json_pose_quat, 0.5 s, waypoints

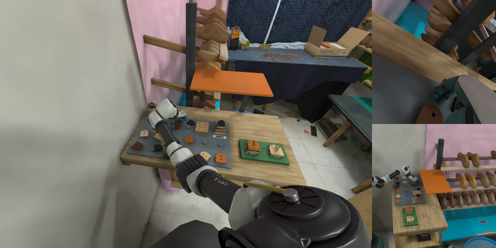R 623 -325 26, 0 0 -100, 55 -83 0, 64, tips 15 7 124, 24 86 125, 7 86 125, -10 41 66, -22 39 59. Base. Head -31 44. Camera 63 -46 624, 62 -38 -69, -52 -85 0
{"arm": {"position": [0.623, -0.325, 0.026], "rotation": [0.002, 0.958, 0.288, -0.001], "gripper": 0.064, "thumb": [0.015, 0.007, 0.124], "index": [0.024, 0.086, 0.125], "middle": [0.007, 0.086, 0.125], "ring": [-0.010, 0.041, 0.066], "little": [-0.022, 0.039, 0.059]}, "base": [0.000, 0.000, 0.000], "head": [-0.549, 0.760]}

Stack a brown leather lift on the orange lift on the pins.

{"arm": {"position": [0.622, -0.325, 0.026], "gripper": 0.030, "thumb": [0.015, 0.016, 0.124], "index": [0.024, 0.075, 0.125], "middle": [0.006, 0.076, 0.126], "ring": [-0.010, 0.041, 0.067], "little": [-0.021, 0.039, 0.059]}}
